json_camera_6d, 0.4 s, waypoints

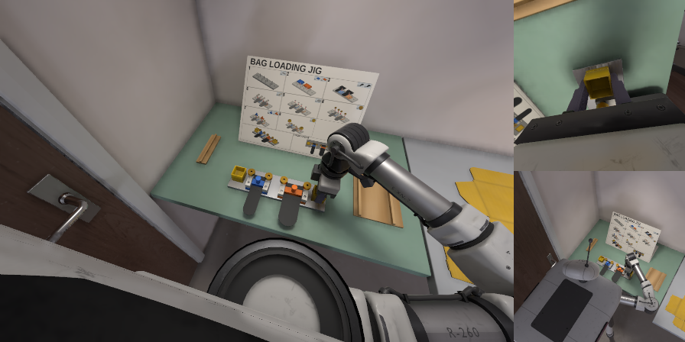R 195 69 587, 0 59 80, -29 77 -57, 39. Base. Camera 1369, 0 -59 -81
{"arm": {"position": [0.195, 0.069, 0.587], "rotation": [0.956, 0.238, -0.173, -0.294, 0.768, -0.569], "gripper": 0.039}, "base": [0.000, 0.000, 0.000]}

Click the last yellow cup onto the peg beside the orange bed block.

{"arm": {"position": [0.195, 0.068, 0.586], "rotation": [0.956, 0.236, -0.176, -0.294, 0.764, -0.574], "gripper": 0.054}, "base": [0.000, 0.000, 0.000]}
